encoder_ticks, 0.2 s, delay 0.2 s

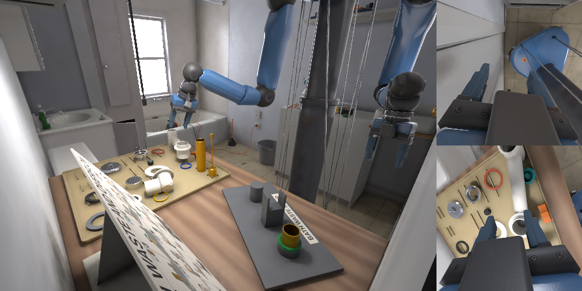R joints 53 1 114 -16 -99 81, 278 -576 1014, -6 -38 -92, -66 71 -25, 51. L joints -15 -22 130 0 -101 -25, 308 154 971, 12 -3 -99, -64 -77 -5, 70. Torso joints 816. Base. Camera 1018 -164 1268, -88 -28 -39, -30 95 -1
2646,2061,3347,1863,922,2975,51,1875,1793,3531,2046,898,1765,70,816,0,0,2048

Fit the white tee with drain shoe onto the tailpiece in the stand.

2689,2134,3149,1876,894,2932,51,1876,1792,3531,2046,898,1764,70,816,0,0,2048
